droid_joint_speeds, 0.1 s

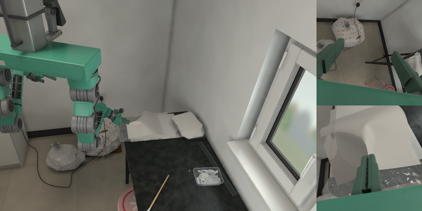R joints -11 -28 25 88 96 94 60, 397 -355 64, 31 -76 -57, -93 -37 0, 1. L joints 20 -23 26 122 67 -107 -152, 452 264 283, 66 -34 -67, -7 -92 39, 104. Torso joints 343. Base. Camera -948 -721 1264, 80 10 -59, 18 -98 8

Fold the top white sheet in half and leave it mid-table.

[0.00, 0.00, 0.00, 0.00, 0.00, 0.00, 0.00, 1.00, 0.00, 0.00, 0.00, 0.00, 0.00, 0.00, 0.00, 0.00, 0.000, 0.000, 0.000, 0.00]
